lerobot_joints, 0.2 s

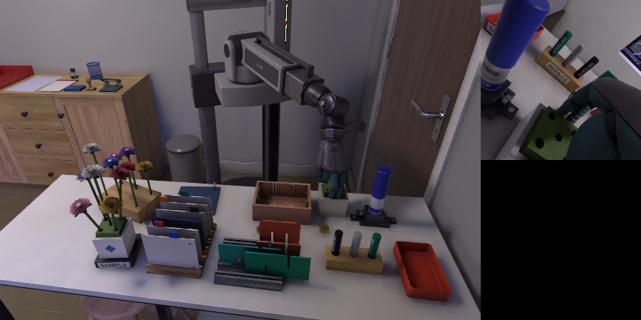R joints -13 84 80 -24 -55 41, 702 95 83, 0 -1 -100, 94 -35 0, 52, tips 16 13 122, 24 80 123, 6 80 123, -8 29 64, -17 31 56. Torso joints 640. Base. Camera 1370 -302 653, -83 16 -53, 21 98 -4
{"j1.pos": -12.6, "j2.pos": 84.2, "j3.pos": 80.4, "j4.pos": -24.3, "j5.pos": -54.8, "j6.pos": 41.5, "grip.pos": 55, "thumb_x.pos": 15.8, "thumb_y.pos": 13.4, "thumb_z.pos": 122.1, "index_x.pos": 24.1, "index_y.pos": 79.9, "index_z.pos": 122.8, "middle_x.pos": 5.7, "middle_y.pos": 80.2, "middle_z.pos": 122.8, "ring_x.pos": -7.6, "ring_y.pos": 29.0, "ring_z.pos": 63.9, "little_x.pos": -17.1, "little_y.pos": 31.4, "little_z.pos": 56.5, "t1.pos": 639.6, "forward.pos": 0.0, "left.pos": 0.0, "turn_left.pos": 0.0}

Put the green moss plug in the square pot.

{"j1.pos": -12.6, "j2.pos": 84.2, "j3.pos": 80.2, "j4.pos": -24.3, "j5.pos": -54.7, "j6.pos": 41.5, "grip.pos": 40, "thumb_x.pos": 15.8, "thumb_y.pos": 18.4, "thumb_z.pos": 122.1, "index_x.pos": 24.1, "index_y.pos": 76.8, "index_z.pos": 122.8, "middle_x.pos": 5.7, "middle_y.pos": 77.2, "middle_z.pos": 122.8, "ring_x.pos": -7.7, "ring_y.pos": 29.2, "ring_z.pos": 62.9, "little_x.pos": -16.6, "little_y.pos": 31.4, "little_z.pos": 57.0, "t1.pos": 639.5, "forward.pos": 0.2, "left.pos": 0.0, "turn_left.pos": 0.0}
